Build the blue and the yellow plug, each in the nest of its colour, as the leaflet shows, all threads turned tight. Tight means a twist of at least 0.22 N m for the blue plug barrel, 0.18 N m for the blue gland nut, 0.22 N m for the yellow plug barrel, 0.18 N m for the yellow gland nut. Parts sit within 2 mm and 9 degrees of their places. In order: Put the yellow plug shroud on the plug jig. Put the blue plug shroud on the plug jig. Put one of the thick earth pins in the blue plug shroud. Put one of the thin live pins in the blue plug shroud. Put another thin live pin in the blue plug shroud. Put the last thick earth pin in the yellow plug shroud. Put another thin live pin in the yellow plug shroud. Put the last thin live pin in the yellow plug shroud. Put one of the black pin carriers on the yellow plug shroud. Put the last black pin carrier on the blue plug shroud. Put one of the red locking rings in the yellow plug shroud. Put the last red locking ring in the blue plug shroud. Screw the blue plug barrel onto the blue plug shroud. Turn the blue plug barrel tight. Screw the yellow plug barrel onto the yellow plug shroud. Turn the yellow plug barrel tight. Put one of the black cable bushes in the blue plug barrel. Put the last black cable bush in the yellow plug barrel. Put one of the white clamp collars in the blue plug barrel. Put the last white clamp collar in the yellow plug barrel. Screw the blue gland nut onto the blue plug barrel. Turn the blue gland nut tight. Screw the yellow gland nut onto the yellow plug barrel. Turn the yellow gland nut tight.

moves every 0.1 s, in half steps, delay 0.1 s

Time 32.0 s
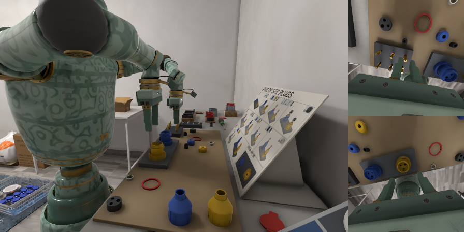C513 R482543389501600501474501404055e465481321 L505558458500600500481500402020e488480526

R465504388499570502500
R467512389499570502500
R468532390499570502496
R467558392500570500500 L498498499
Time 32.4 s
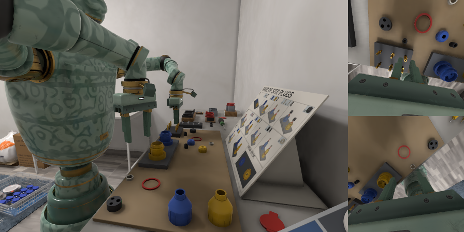C513 R476545365501600501429501429051e446479302 L505558459500600500481500402020e488480526

R466578393500568500500
R469588397499564502500
R474576416499552502500
R482554443498536499500
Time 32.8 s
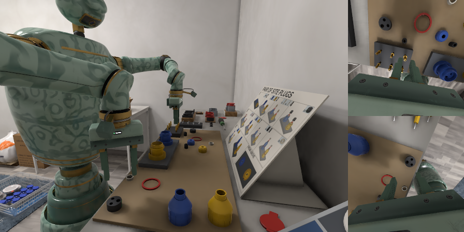C513 R469562343500600501404500471052e424488290 L505558458500600500481500402020e488480526

R490530469498520499497
R496512486498508499497
hold
hold
